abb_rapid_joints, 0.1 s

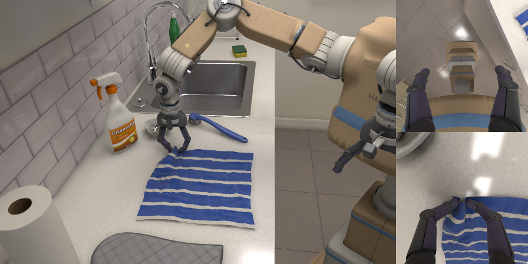R joints -40 124 2 87 -47 27 -17, 333 -584 16, 0 -1 -100, -62 79 -1, 13, tips 0 -15 146, 0 15 146. L joints 137 -10 -100 95 -65 43 -70, 283 -11 189, 0 0 -100, 0 -100 0, 126, tips 0 75 146, 0 -74 147. Torso joints 515. Camera 855 124 669, -55 -62 -56, -72 69 -6
T_ROB_R: MoveAbsJ [-39.8,123.9,2.0,86.9,-46.9,26.6,-17.0], vmax, fine, tool0;
T_ROB_R: g_MoveTo 12.8;
T_ROB_R: Set_thumb [0.0,-14.5,145.6];
T_ROB_R: Set_index [0.0,14.8,145.8];
T_ROB_L: MoveAbsJ [136.8,-9.6,-100.4,94.9,-65.4,43.1,-69.9], vmax, fine, tool0;
T_ROB_L: g_MoveTo 126.1;
T_ROB_L: Set_thumb [0.0,74.6,146.0];
T_ROB_L: Set_index [0.0,-74.0,146.5];
Set_torso [515.3];

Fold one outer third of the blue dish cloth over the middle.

T_ROB_R: MoveAbsJ [-39.6,123.5,1.9,87.8,-47.0,26.1,-16.7], vmax, fine, tool0;
T_ROB_R: g_MoveTo 6.8;
T_ROB_R: Set_thumb [0.0,-10.5,146.6];
T_ROB_R: Set_index [0.0,11.8,146.8];
T_ROB_L: MoveAbsJ [136.8,-9.7,-100.4,94.8,-65.4,43.2,-69.9], vmax, fine, tool0;
